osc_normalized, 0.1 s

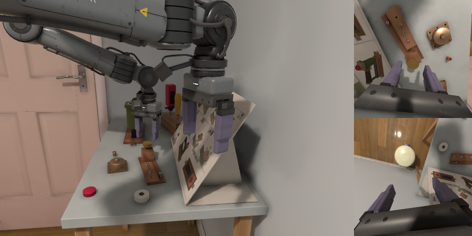R 253 -240 240, 0 0 -100, 0 100 0, 94. L 286 128 104, 0 0 -100, -63 78 0, 54. Base. Camera -11 -576 414, 49 82 -31, 86 -51 2

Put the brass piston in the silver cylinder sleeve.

[0.000, 0.000, 0.000, 0.000, 0.000, 0.000, -1.00, -0.001, 0.001, -0.011, 0.000, 0.000, 0.000, -0.15, 0.000, 0.000, 0.000]
